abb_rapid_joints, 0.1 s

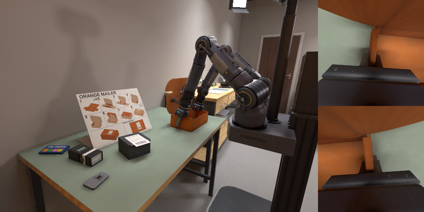R joints -17 52 -15 108 -46 14 51, 485 -145 21, 23 0 -97, -1 -100 0, 12. L joints -22 52 -15 109 -49 14 57, 486 118 32, 26 0 -97, 0 -100 0, 12. Torso joints 508. Base. Camera -46 1089 415, 57 -79 -23, -81 -59 2
T_ROB_R: MoveAbsJ [-16.6,51.9,-14.7,108.2,-45.8,14.1,50.9], vmax, fine, tool0;
T_ROB_R: g_MoveTo 12.3;
T_ROB_L: MoveAbsJ [-21.6,51.9,-15.3,108.6,-48.7,14.3,57.0], vmax, fine, tool0;
T_ROB_L: g_MoveTo 12.0;
Set_torso [508.1];
Set_base [0.0,0.0,0.0];

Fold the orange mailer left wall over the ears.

T_ROB_R: MoveAbsJ [-19.2,53.4,-18.1,108.8,-47.0,10.0,53.1], vmax, fine, tool0;
T_ROB_R: g_MoveTo 0.0;
T_ROB_L: MoveAbsJ [-21.2,54.0,-16.1,107.8,-48.8,12.6,57.6], vmax, fine, tool0;
T_ROB_L: g_MoveTo 9.3;
Set_torso [507.0];
Set_base [-0.1,0.1,0.0];
